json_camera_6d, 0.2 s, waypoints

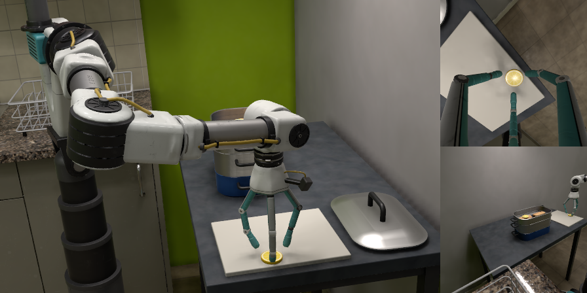R 112 220 1193, 6 93 37, -88 22 -42, 61, tips 0 -37 199, 32 18 199, -32 18 199. Base. Camera 1527, -7 -93 -37
{"arm": {"position": [0.112, 0.220, 1.193], "rotation": [0.469, 0.297, -0.832, -0.881, 0.222, -0.418], "gripper": 0.061, "thumb": [0.000, -0.037, 0.199], "index": [0.032, 0.018, 0.199], "middle": [-0.032, 0.018, 0.199]}, "base": [0.000, 0.000, 0.000]}

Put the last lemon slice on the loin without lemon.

{"arm": {"position": [0.113, 0.226, 1.195], "rotation": [0.469, 0.297, -0.831, -0.881, 0.222, -0.418], "gripper": 0.061, "thumb": [0.000, -0.036, 0.199], "index": [0.032, 0.018, 0.199], "middle": [-0.032, 0.018, 0.199]}, "base": [0.000, 0.000, 0.000]}
